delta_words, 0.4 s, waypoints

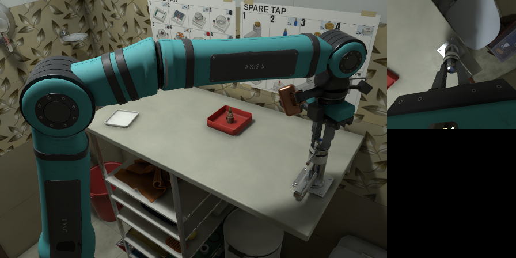R 278 489 631, 0 100 0, 42 0 -91, 23. Camera 629, -4 56 83, 100 7 0

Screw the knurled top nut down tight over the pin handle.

R right 0 ccw 5 close 23
